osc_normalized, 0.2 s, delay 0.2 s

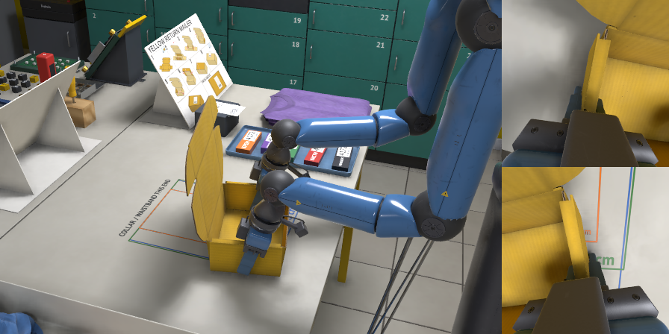R 476 -110 21, 30 3 -95, 8 -100 0, 17. L 460 132 21, 29 3 -96, 9 -100 0, 17. Base. Camera 282 1117 877, 15 -85 -51, -98 -19 2

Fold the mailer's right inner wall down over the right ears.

[0.002, 0.000, -0.007, 0.000, 0.000, 0.000, 0.33, 0.000, 0.000, 0.000, 0.000, 0.000, 0.000, 0.32, 0.000, 0.000, 0.000]
